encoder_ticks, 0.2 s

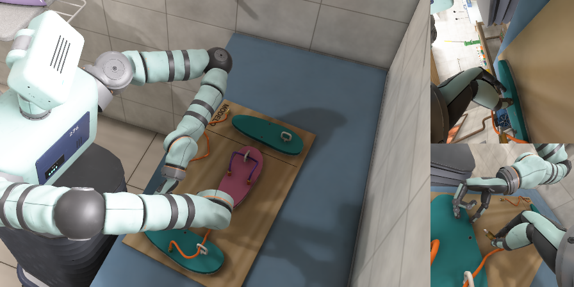R joints 130 23 -123 74 -22 64 74, 483 73 874, -3 -9 -100, -53 85 -7, 0, tips 15 28 106, 15 43 106, 5 37 58. L joints 73 69 -77 137 53 -25 -31, 409 36 836, 65 -41 -64, 54 84 0, 9, tips 12 -24 105, 13 -54 105, 5 -36 63. Torso joints 152. Base. Camera 768 -414 1874, -29 56 -78, 87 49 3
3526,2308,650,2891,1800,2773,2890,0,15,28,106,15,43,106,5,37,58,2878,2829,1171,3603,2652,1764,1695,9,12,-24,105,13,-54,105,5,-36,63,152,0,0,2048

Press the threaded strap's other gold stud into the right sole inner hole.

3540,2332,661,2948,1775,2725,2844,0,13,41,102,16,34,102,5,37,58,2878,2829,1171,3603,2652,1765,1694,10,15,-24,105,12,-54,105,5,-36,62,152,0,0,2048
